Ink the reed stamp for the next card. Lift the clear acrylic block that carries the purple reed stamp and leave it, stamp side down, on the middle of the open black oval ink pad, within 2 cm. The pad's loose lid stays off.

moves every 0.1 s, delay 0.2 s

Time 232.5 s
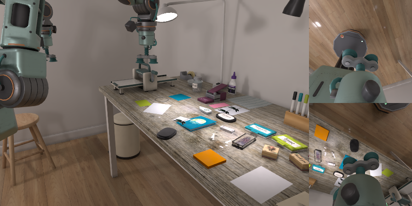C520 R494533447499600500404499529040e422455424 L393537485499600500595501470040e321464473

hold
R507504499500497500500e505503508
R517509498500493499500e515508517
R530516497500489499500
R540520496500487499500
R545523494500486499500
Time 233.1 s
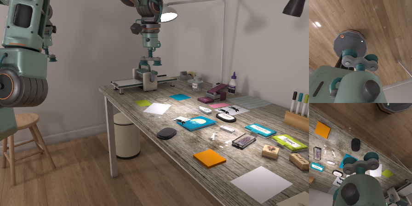C520 R499536446500600500403500523040e425457427 L393537485499600500595500470040e321464473

R546524494499485499500
R545524495499486498500
R545523495500486498500
R545523495500485498500
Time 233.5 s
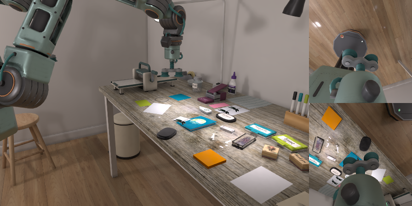C520 R518546444500600499400500502040e443463432 L393537485499600500595501470040e321464473

R546523494500485498500
R546523494500486498500
R546523495501486498500
R546523495501486498500
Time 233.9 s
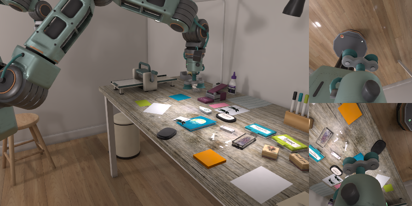C520 R538556441502600499402502480040e461474432 L393537485499600500595500470040e321464473

R545523495500486498500
R545523495500486498500
R546523496500485498500
R545522496501485498500
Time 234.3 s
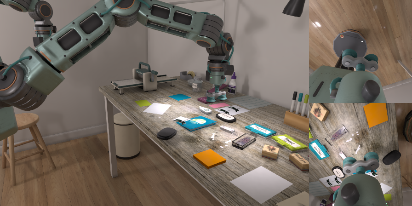C520 R560567439504600500410503458040e483493425 L393537485499600500595500470040e321464473

R542522496501486498500
R535518496501487498500
R528513496500488498500
R517506497500493498500
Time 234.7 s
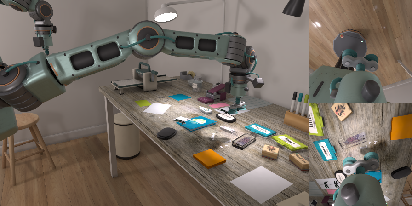C520 R577577437505600501421505439040e497519415 L393537485499600500595501470040e321464473

hold
R501498501501499499500
R500499500
hold
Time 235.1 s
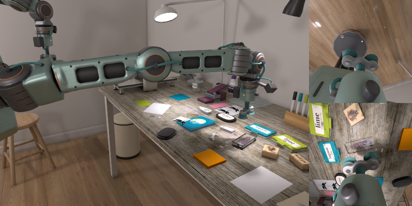C520 R581578436507600501425506434040e499528413 L393537485499600500595501470040e321464473

R500509500498501499500
R500521500496501499460
R500533500494500498500
R501541499492500498500
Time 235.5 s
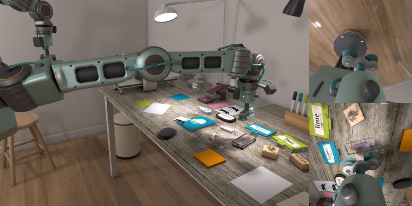C520 R582583436507600499425505434040e499529414 L393537485499600500595501470040e321464473

R501540498493500498500
R500534499495500498500
R500524500
R500515500
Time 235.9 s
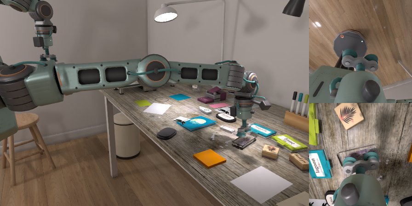C520 R582597435510599490425501434000e499535418 L393537485499600500595501470040e321464473

R500508499
hold
hold
hold
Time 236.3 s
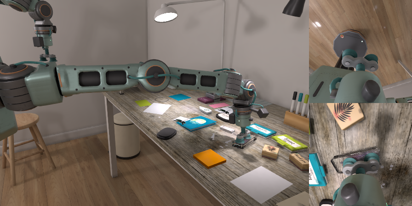C520 R582603435511599489425501434000e499539419 L393537485499600500595500470040e321464473

R500496501
R499488501500500501500
R496479502503497503500
R493474501506494506500
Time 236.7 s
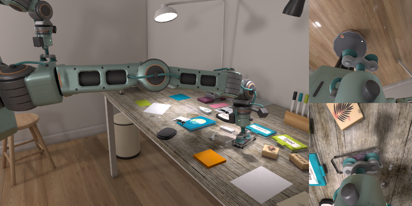C520 R582602435510599489425500434000e499538419 L393537485499600500595501470040e321465473

R491475502508494507500
R491481502507495507500
R494489501
R498496501501499501500 L500500500
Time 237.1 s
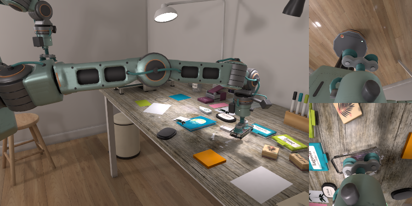C520 R579592436503600498430500428000e500533416 L393537485499600500595501470040e321464473

hold
hold
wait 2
R489499504500498500500
R475498509500497500500
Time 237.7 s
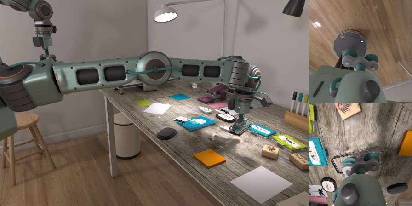C520 R577590436500600500432500427000e500531414 L393537485499600500595501470040e321464473

R461496512500497500500
R451495513500497500500
R447495513499497500500e463454557
R447496513499497501500e459465553
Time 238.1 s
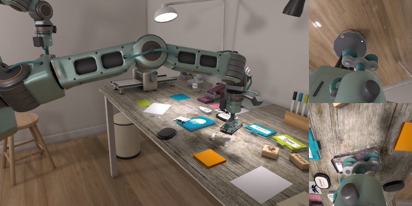C520 R568590440500600500434500425000e496519421 L393537485499600500595501470040e321464473

R448498512499497500500e459475547
R449500513499497500500e459482543
R448502514499496501500
R448503514499496501500
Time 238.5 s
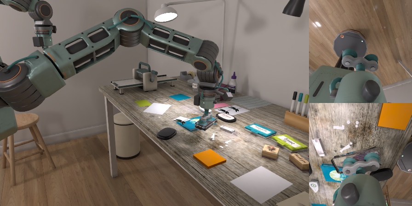C520 R546588445501600500437501423000e479503445 L393537485499600500595501470040e321464473

R450504513499497500500
R454504512500497500500
R463504509500497501500
R474503507499497501500
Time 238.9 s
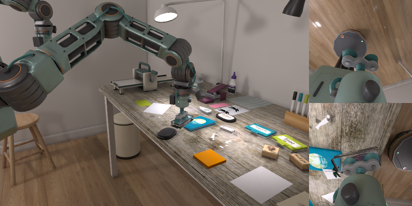C520 R524589451501600500440501420000e461498460 L393537485499600500595501470040e321464473

R487502503
R496501501
hold
hold
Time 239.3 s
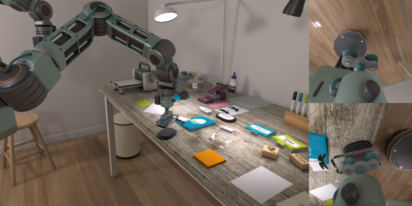C520 R512590454500600500443500418000e452497465 L393537485499600500595501470040e321464473

R500508500
R499516501500499499500
R499519501500498499500
R500518500
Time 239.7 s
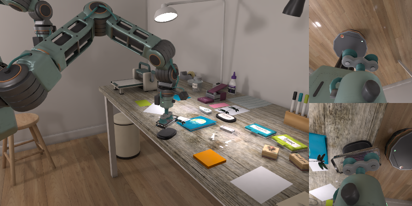C520 R512591454500600500443500418000e452498466 L393537485499600500595500470040e321464473

R500514500
R500509500
R500504500
hold
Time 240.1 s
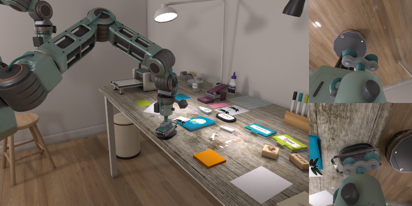C520 R512599454500600500445500417000e454502468 L393537485499600500595501470040e321464473

R500503500500500501500
hold
hold
R501503500500500501530
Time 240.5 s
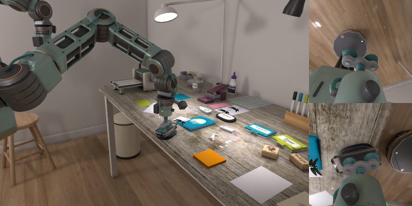C520 R512599454501600500445501417000e454503468 L393537485499600500595500470040e321464473

hold
hold
hold
hold
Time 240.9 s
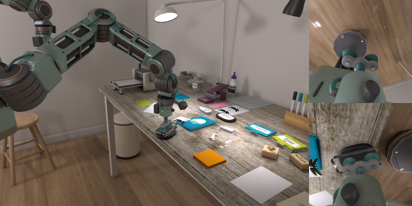C520 R512599454500600500445501417000e454503467 L393537485499600500595500470040e321464473

hold
R500499499
R500497499
R500491499
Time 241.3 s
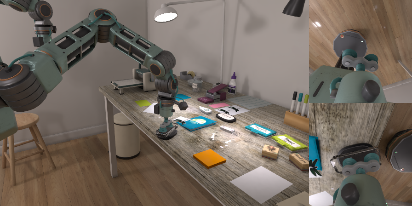C520 R512600455500600500445500417040e454503467 L393537485499600500595501470040e321464473

R500482500
R499472500
R499463500
R500460500e488480493
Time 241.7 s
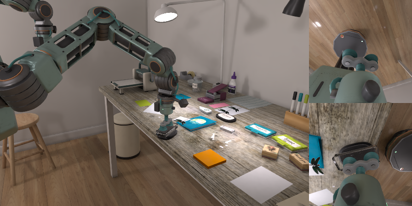C520 R512596454500600500445500417040e453500466 L393537485499600500595501470040e321464473

R500467500e490484494
R500478500
R500490500
hold
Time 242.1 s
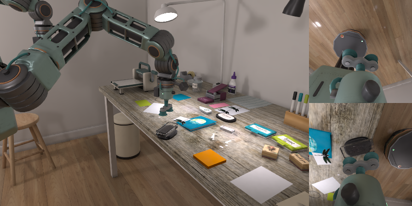C520 R512580454500600500445500417040e448490463 L393537485499600500595501470040e321464473

R500500500
hold
hold
hold
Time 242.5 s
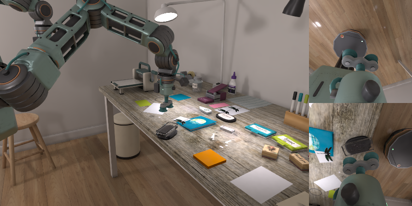C520 R512578454500600500445500417040e448490463 L393537485499600500595501470040e321464473

hold
hold
hold
hold
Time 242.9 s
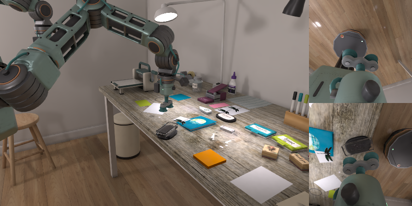C520 R512578454500600500445500417040e448490463 L393537485499600500595501470040e321464473

hold
hold
hold
hold
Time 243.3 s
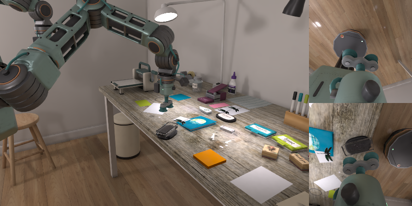C520 R512578454500600500445500417040e448490463 L393537485499600500595501470040e321464473

done
